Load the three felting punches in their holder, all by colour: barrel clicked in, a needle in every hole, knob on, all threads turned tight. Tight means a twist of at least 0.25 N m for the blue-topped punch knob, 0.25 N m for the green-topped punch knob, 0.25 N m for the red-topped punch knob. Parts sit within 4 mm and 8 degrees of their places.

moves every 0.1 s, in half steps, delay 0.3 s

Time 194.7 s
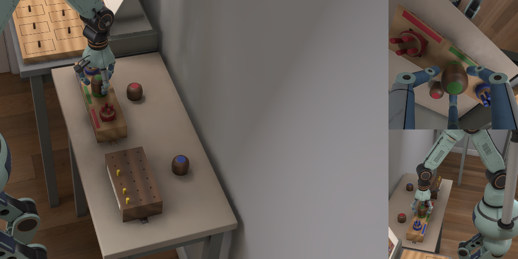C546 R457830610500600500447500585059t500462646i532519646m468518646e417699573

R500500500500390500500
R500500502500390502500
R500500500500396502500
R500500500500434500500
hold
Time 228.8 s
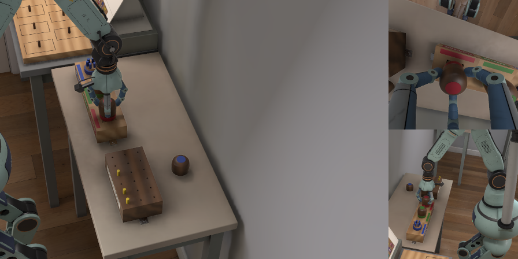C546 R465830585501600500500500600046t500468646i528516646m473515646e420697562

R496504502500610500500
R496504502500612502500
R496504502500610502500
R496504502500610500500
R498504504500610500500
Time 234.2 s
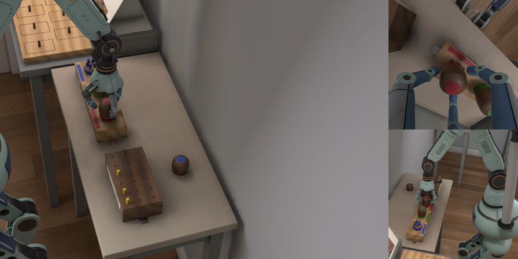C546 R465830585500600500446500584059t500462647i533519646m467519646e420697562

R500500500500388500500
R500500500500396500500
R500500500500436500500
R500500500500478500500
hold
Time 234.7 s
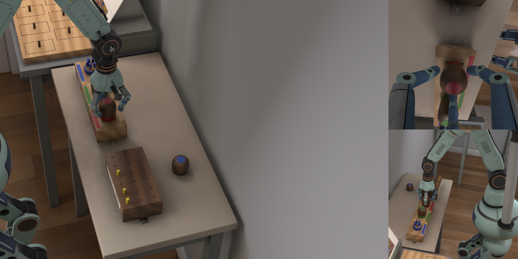C546 R465830585500600500400500496059t500462647i533519646m467519646e420697562

hold
Rt500505500i496498500m504498500
hold
Rt500505500m504498500
Rt500505500i496498500m504498500
Rt500505500m504498500
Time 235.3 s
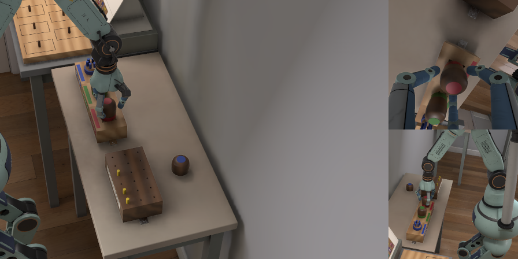C546 R465830585500600500403500477058t500463647i532519646m468518646e420697562

Rt500500499i501500500m501500500
Rt500506498i493496498m507496498
Rt500513495i485491494m515491494
R500500500500508500500t500518494i479488491m520488491
R500500500500544500500
R500500500500584500500
R500502500500602500500
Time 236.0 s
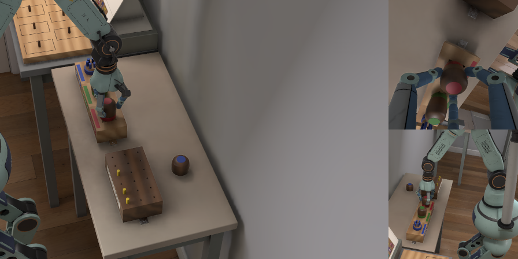C546 R465830585500600500403500477047t500469646i528516646m473516646e420697562

R500502500500606500500
R498502500500606500500
R498504500500606500500
R498504500500606500500
R498502500500606500500
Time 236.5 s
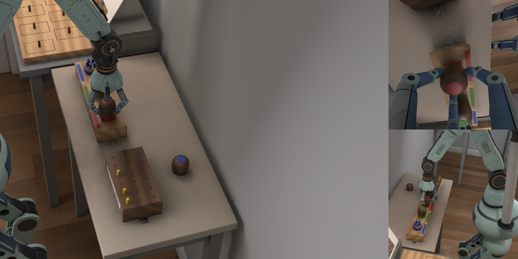C546 R465831585501600500412500547046t500470646i528516646m474516646e420697562

R498502500500604502500
R496504502500606502500
R496504502500606500500
R498502502500604500500
R498502502500606500500
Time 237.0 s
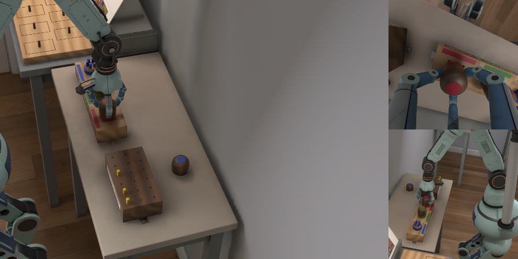C546 R465831585500600500492500600046t500470646i528516645m473515646e420697562

R498502502500606500500
R498502504500606500500
R498502504500606500500i482488493m520489492
R498502504500606500500
R498502504500606500500
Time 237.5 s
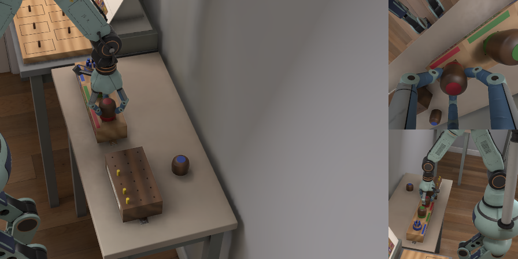C546 R465831585500600500579500562046t500470646i527517645m473515646e420697562

R500502504500606500500
R500502504500606500500
R500502504500604498500
R500502504500606498500
R502502502500606500500i482486492m521489491
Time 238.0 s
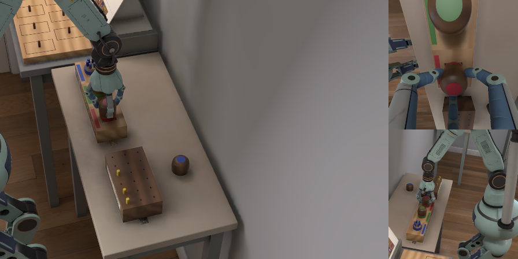C546 R465831585500600500594500467046t500470646i527517646m473516646e420697563

R502504502500606500500
R502502502500606500500
R502502502500606500500i480488492m519486491
R504502502500608500500i479490492m517485492
R504502500500600500500i476494492m513481492
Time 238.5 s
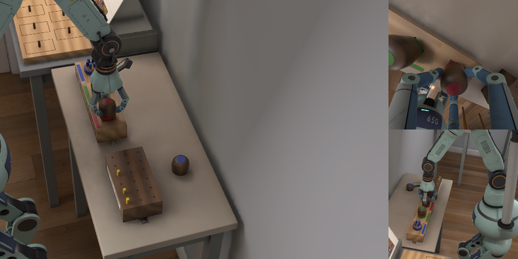C546 R465831585500600500524500403046t500471646i529516646m474517646e420697563

R500502500500564500500i474501492m510474492
Rt500516494i474509494m507468492
R498500500498508500500i472513493
hold
R498500500500504500500t500514494i471513493m511472490
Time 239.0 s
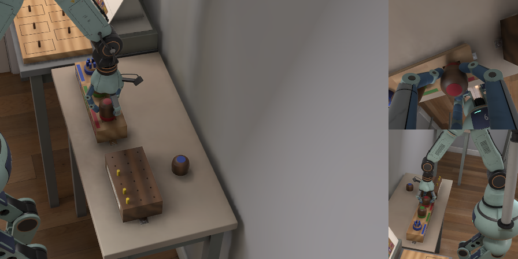C546 R466831585500600501444501417046t500471646i532503644m479524645e421697563

hold
hold
Rt500510496i478508495m513481493
Rt500504499i494500499m504494499
Rt500499500i501501500m500501500
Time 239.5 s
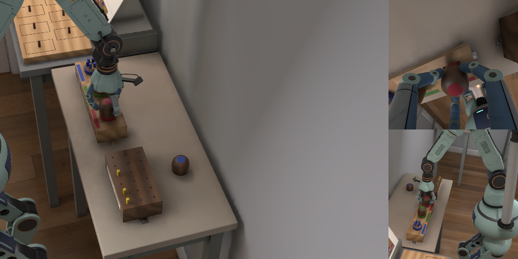C546 R466831586500600500443500418046t500472646i532504645m474520646e421698563

Rt500497500i502502500m497502500
Rt500495500i503504500m495502500
Rt500487500i507512501m488503500
Rt500488500i506516501m491500500
R500500500t500493500i502512501
Ri498507501m498498500
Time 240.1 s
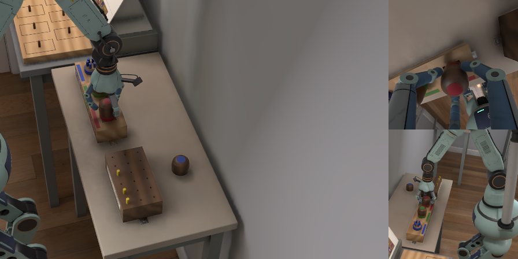C546 R465831585500600500441500419055t500467646i536506645m471523646e421697563

Ri498503501
R500498500
R500484500i499501500
R500466500
R500452500
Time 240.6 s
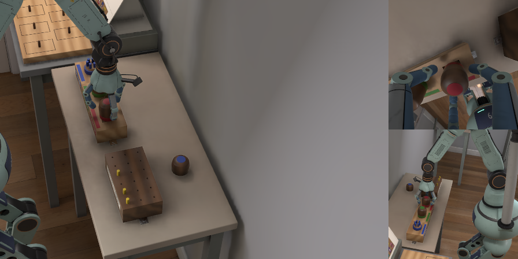C546 R465831585500600500441500419070t500457646i538521646m463522646e421697563

R504448496500494500500
R532462479500470500500
R562478460500444502500
R580490446500430502500
R584498442500428500500
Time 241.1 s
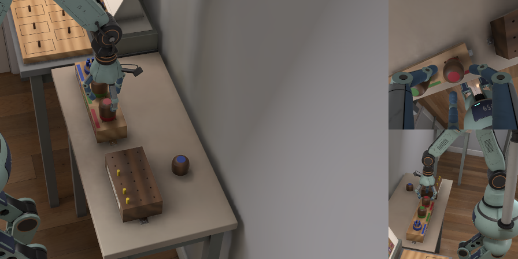C546 R466821585501600500445500416069t500457646i537521646m463522646e415693560

R584500442500426500500
R584500442500426500500
R587500441500426498500
R586502443500426498500
R586502443500426500500
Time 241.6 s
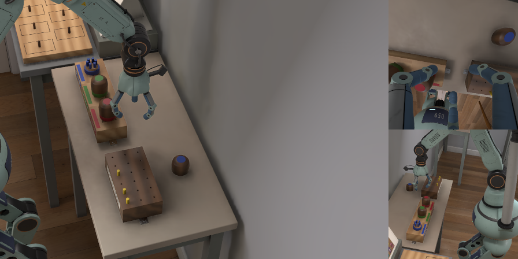C546 R488818570499600500507500400069t500457646i537521646m463522646e423697556

R584502442500428500500
R584506442500428498500
R580516446500426498500
R556550464500426498500
R528578481500428498500
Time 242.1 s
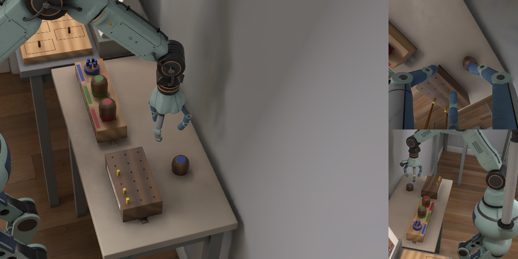C546 R511819554499600501569501427069t500457646i537521646m463522646e437707550

R511576493500428498500
R502560500500432498500
R498532502500458500500
R498512500498484500500
R500500500
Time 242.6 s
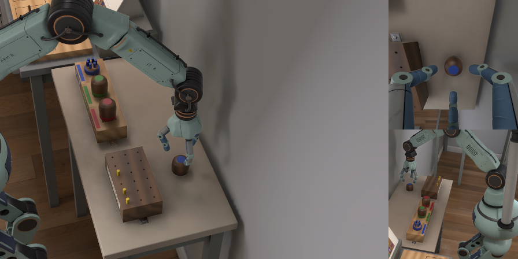C546 R522834546500600501599500487069t500457646i537521646m463522646e450721546

hold
hold
hold
R500512500
R500524502
R500526502
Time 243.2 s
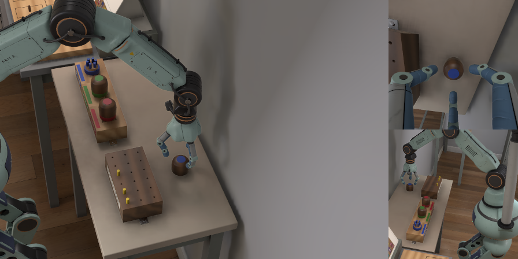C546 R522836547500600500600500500069t500457646i537521646m463522646e451723547

R500524500
R498528500
R500530500
R500524500
R500516500
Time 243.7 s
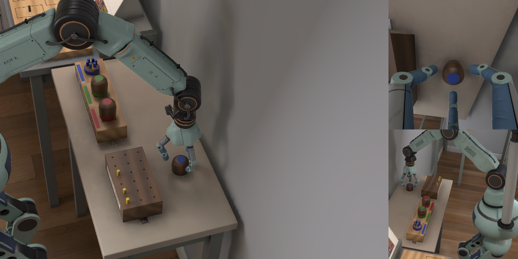C546 R522842547500600500600500500069t500457646i537521646m463522646e453726547

R500508500
hold
hold
Rt500504500i496498500m504497500
hold
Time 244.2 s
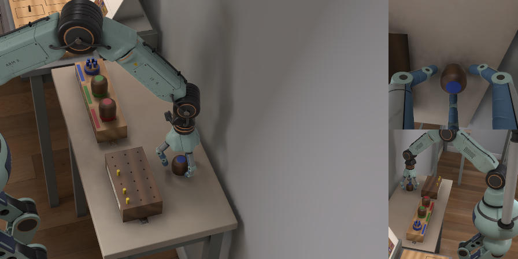C546 R522847547500600500600500500069t500457646i537521646m463522646e455729547

Rt500504500i496498500m504498500
Rt500504500i496498500m504498500
Rt500504500i496498500m504498500
Rt500504500i496498500m504498500
Rt500504500i496498500m504498500
Rt500504500i496498500m504498500
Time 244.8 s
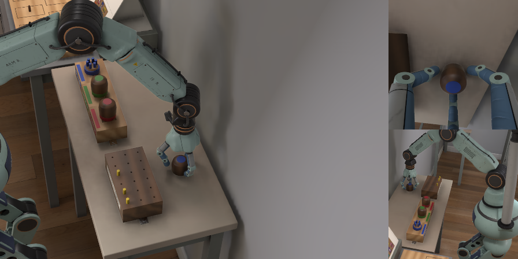C546 R522847547500600500600500500060t500462646i533519646m467519646e455729547

Rt500504500i496498500m504498500
Rt500502500i496498499m504498499
Rt500508498i488493496m512493496
Rt500514495i481489492m519489492
R500498500t500516494i479488491m520488491
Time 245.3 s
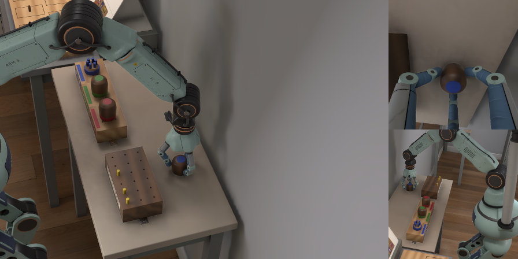C546 R522847547500600500600500500050t500467647i529517647m471517647e455729547

R500486500502500500500
R500468500502496500500
R500444500500472500500
R500422500500448500500
R500406500500436500500
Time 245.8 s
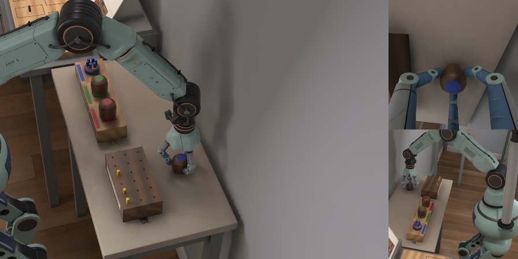C546 R522845547500600500600500500047t500468646i528516646m473516646e454728547

R496402504500434500500
R479414524500432500500
R459438548500434502500
R445468567500434502500
R436488578500432500500
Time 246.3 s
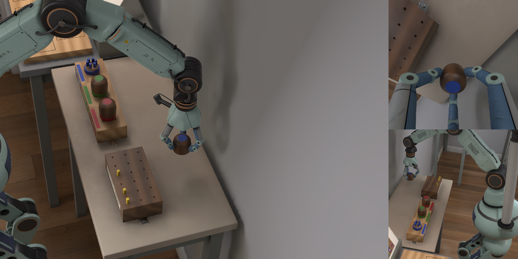C546 R521822548501600500587499550047t500468646i528516646m473516646e447717547

R433498582500434500500
R433500582500434502500
R432500579500434502500
R431500581502434502500
R431500581502434502500
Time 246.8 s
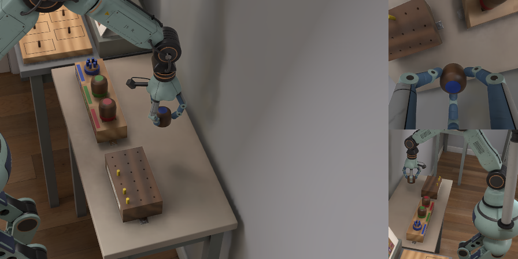C546 R505816567501600500541500591047t500468646i528516646m473516646e434705554

R432500579502434500500
R434498580502434500500
R434500580500434502500
R433500582500434502500
R433500582502434500500
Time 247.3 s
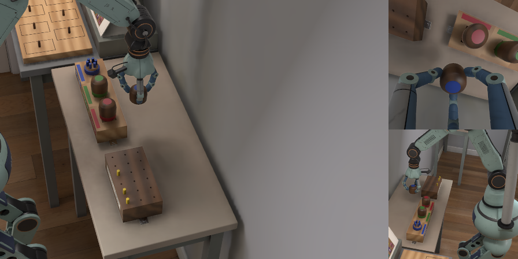C546 R486816589501600500479500598047t500468646i528516646m473516646e425700561

R432500579502434500500
R434498580500436502500
R434498580500436502500
R434500580502434500500i480490492m519488492
R434502580502434500500
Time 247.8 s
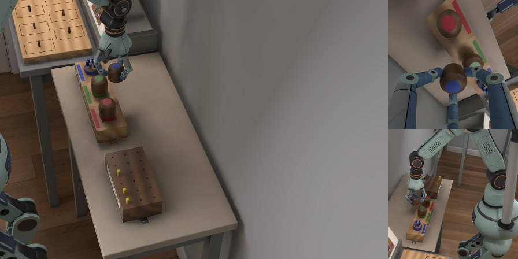C546 R468816612501600500425500566047t500468646i528516646m473516646e417697569

R436506576500434502500
R454522556500434502500
R472534533502438502500
R488524515502462500500
hold
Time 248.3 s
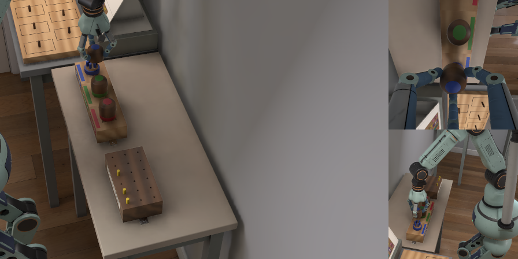C546 R450817633500600499400501510047t500468646i527516646m473516646e412698578

hold
hold
R498504498
R498510496500500502500
R498518496
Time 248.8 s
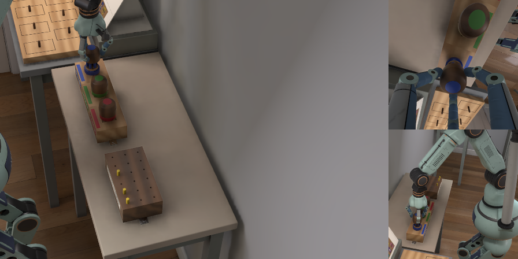C546 R448821636501600500401501487047t500468646i527516646m473516646e412700582

R500522500
R500524500
R500520500
R500518500
R500516500
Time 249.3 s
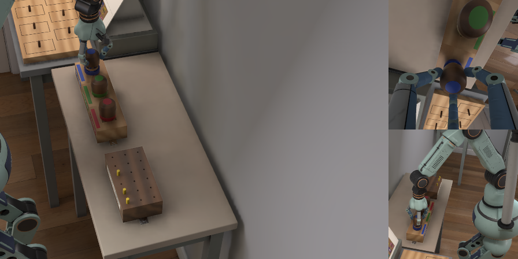C546 R447826636500600500401500486047t500468646i527516646m473516646e413702583

R500510500
hold
R500504500500500500500
hold
R500504500500508500500
R500504500500544500500
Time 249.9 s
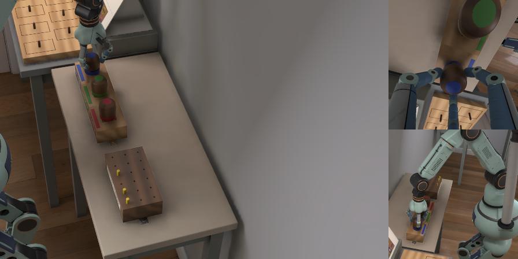C546 R447829636500600500401500487047t500469646i527516646m473516646e415704585

R500504500498584500500
R500504500498602500500
R500506498500608500500
R500504498500608500500
R500504498500608500500
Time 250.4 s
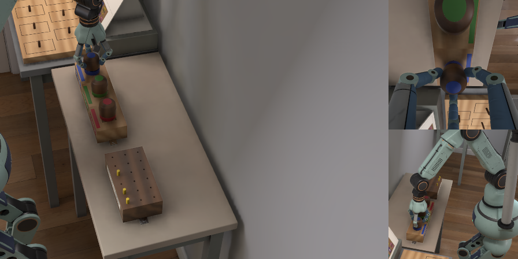C546 R447829636500600500404500528047t500469646i527516646m473516646e415704585

R498506500500606500500
R498504500500606502500
R498504498500608502500
R498504498500608500500
R498504500498608500500
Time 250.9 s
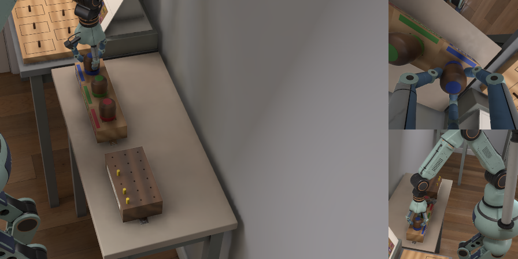C546 R447829635501600501472499596047t500469646i527516646m473516646e414703585

R498504500500606500500
R498504500500606500500
R498504500500606500500
R498504500500606500500
R498504500500608500500
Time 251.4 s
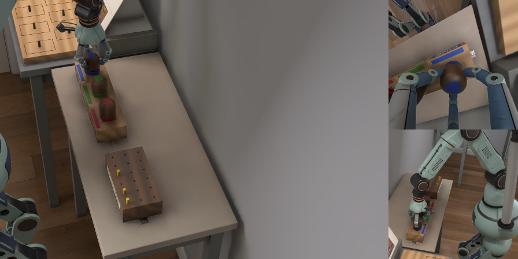C546 R447829635500600501566499576047t500469646i527516646m473516646e414703585

R498504502500610500500
R498504502500608500500
R498504502500606500500
R498504502500606500500i481488492m519487492
R500504502500608500500
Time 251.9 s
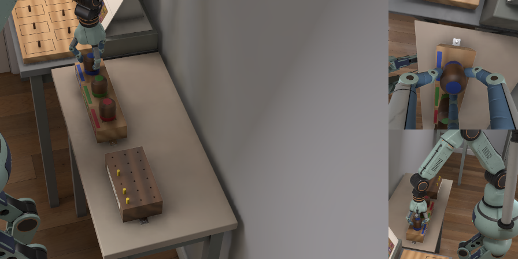C546 R447829636500600500599500485047t500469646i527516646m473516646e415704585

R500504502500608500500
R500504502500606500500
R500504502500608500500
R500504502498608500500
R500504502498600500500
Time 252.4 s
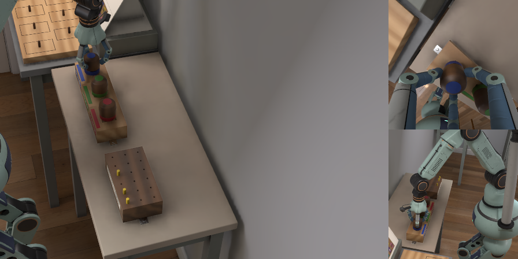C546 R447829636500600501542501409047t500469646i527516646m473516646e415704585

R500504502500564500500
hold
hold
hold
Rt500507498i490494497m510493497
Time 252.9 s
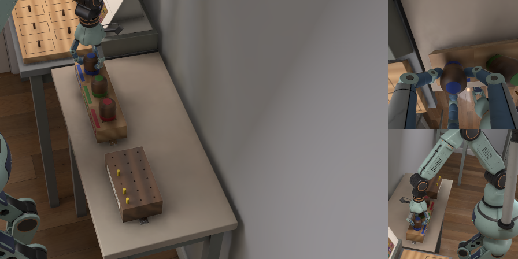C546 R447829636500600501466500406046t500469646i527516646m473516646e415704586

Rt500499500i499500500m501500500
Rt500498500i502501500m498501500
Rt500496500i503502500m496502500
hold
Rt500498500m498501500
Ri501500500m498501500
Rt500499500i501500500
R500500500500476500500t500498501i501500500
R500498500500432500500m499500500
